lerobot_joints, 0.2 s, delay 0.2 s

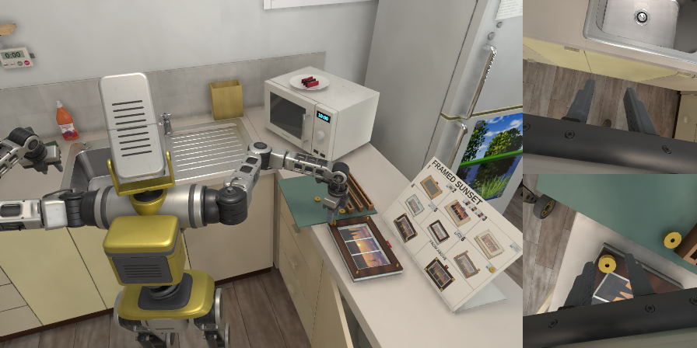R joints 86 12 97 95 -85 -84 19, 265 -583 65, 0 0 -100, 80 -60 0, 40. L joints 64 117 -38 133 99 -79 39, 306 422 285, 47 13 -87, 26 -96 0, 40. Torso joints 476. Base. Camera -698 -303 1007, 80 -1 -60, -2 -100 -1
{"right_j1.pos": 85.7, "right_j2.pos": 12.4, "right_j3.pos": 97.4, "right_j4.pos": 95.3, "right_j5.pos": -85.1, "right_j6.pos": -84.1, "right_j7.pos": 18.9, "right_grip.pos": 36, "left_j1.pos": 64.2, "left_j2.pos": 117.1, "left_j3.pos": -38.4, "left_j4.pos": 132.9, "left_j5.pos": 99.5, "left_j6.pos": -79.0, "left_j7.pos": 39.0, "left_grip.pos": 36, "t1.pos": 476.3, "forward.pos": 0.0, "left.pos": 0.0, "turn_left.pos": 0.0}

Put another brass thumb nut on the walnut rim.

{"right_j1.pos": 86.7, "right_j2.pos": 7.5, "right_j3.pos": 94.4, "right_j4.pos": 87.4, "right_j5.pos": -86.8, "right_j6.pos": -86.0, "right_j7.pos": 8.6, "right_grip.pos": 36, "left_j1.pos": 64.2, "left_j2.pos": 117.1, "left_j3.pos": -38.3, "left_j4.pos": 132.9, "left_j5.pos": 99.5, "left_j6.pos": -79.0, "left_j7.pos": 39.1, "left_grip.pos": 36, "t1.pos": 476.3, "forward.pos": -0.3, "left.pos": 0.0, "turn_left.pos": 0.0}
